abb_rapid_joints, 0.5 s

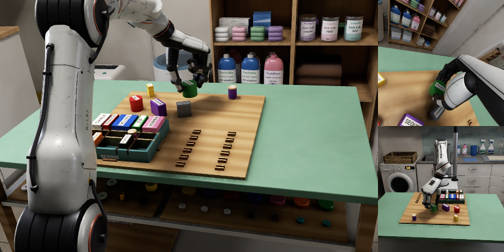R joints -5 27 79 -51 60 46, 777 -20 89, 0 -1 -100, 76 -66 1, 41, tips 22 34 176, 34 96 178, 9 95 178, -14 57 88, -30 56 80. Torso joints 412. Base. Camera -332 -343 559, 84 26 -47, 25 -97 -8
MoveAbsJ [-5.1,27.5,78.7,-50.6,60.3,46.2], vmax, fine, tool0;
g_MoveTo 40.8;
Set_thumb [21.7,33.6,176.2];
Set_index [33.6,96.1,177.7];
Set_middle [8.5,95.2,177.8];
Set_ring [-13.8,56.6,88.3];
Set_little [-29.8,56.1,79.8];
Set_torso [411.9];
Set_base [0.0,0.0,0.0];

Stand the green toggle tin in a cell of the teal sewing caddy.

MoveAbsJ [-9.3,7.1,101.7,-45.7,51.6,39.8], vmax, fine, tool0;
g_MoveTo 25.8;
Set_thumb [22.3,48.3,172.9];
Set_index [32.6,88.0,176.6];
Set_middle [8.2,87.3,175.2];
Set_ring [-14.1,58.1,81.5];
Set_little [-29.9,57.9,73.9];
Set_base [-0.1,-0.1,0.0];
